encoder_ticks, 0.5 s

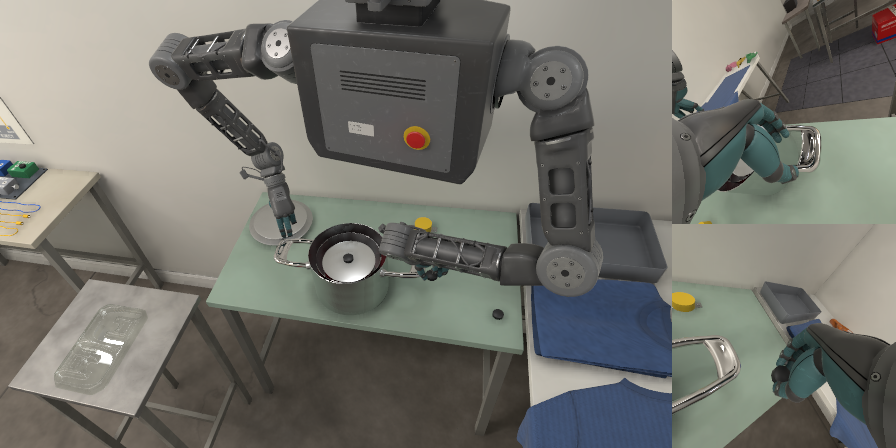R joints -26 25 -80 107 -51 -103 128, 17 -79 216, 1 0 -100, 71 -70 1, 23, tips 15 27 124, 24 65 125, 6 66 125, -10 42 56. L joints -45 86 -31 113 -85 39 49, 36 392 217, 1 2 -100, 71 71 2, 47, tips 15 -16 124, 24 -78 125, 7 -78 125, -10 -41 66. Torso joints 687. Base. Camera -708 -250 1171, 60 37 -71, 42 -90 -11
1747,2328,1139,3270,1464,874,3509,23,15,27,124,24,65,125,6,66,125,-10,42,56,1539,3025,1695,3330,1078,2494,2606,47,15,-16,124,24,-78,125,7,-78,125,-10,-41,66,687,0,0,2048

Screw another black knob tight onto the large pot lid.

1747,2327,1139,3269,1463,874,3508,8,16,51,116,22,53,121,6,55,120,-10,42,56,1539,3025,1695,3330,1079,2495,2606,47,15,-15,124,24,-78,125,7,-78,125,-10,-41,65,687,-1,6,2139
